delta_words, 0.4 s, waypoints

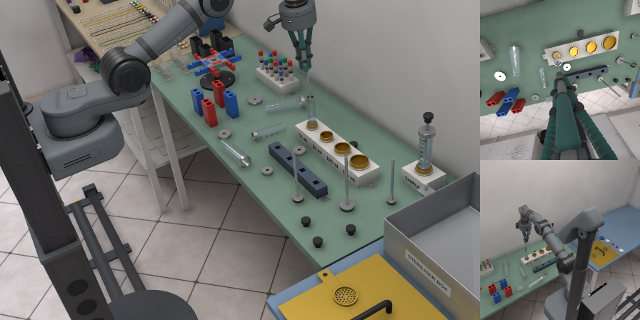R 88 803 1474, 7 100 2, 85 -5 -53, 6. Base. Camera 1069, -8 60 79, 99 13 0

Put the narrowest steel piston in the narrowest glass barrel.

R right 5 down 55 away 1 tipnear 1 tipleft 2 close 6 B500500500
